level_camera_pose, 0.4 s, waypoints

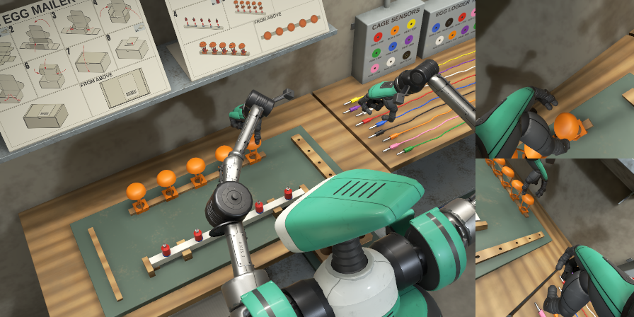R 307 1123 1235, -2 100 0, -80 -2 60, 18, tips 17 24 107, 17 70 108, 6 44 74, -10 40 66, -21 39 59. L -63 1168 1254, -1 100 -1, 46 0 -89, 65, tips 15 -7 125, 24 -87 126, 6 -87 125, -10 -40 66, -21 -39 59. Base. Camera 1306, -6 71 70, 100 9 0
R577781559498600500420498560018t500500500i500500500m500500500r500500500l500500500 L484792564499600499546500411065t500500500i500500500m500500500r500500500l500500500 B500500500

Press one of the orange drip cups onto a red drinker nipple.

R577781559498600500420499561018m500500501 Lm500499501
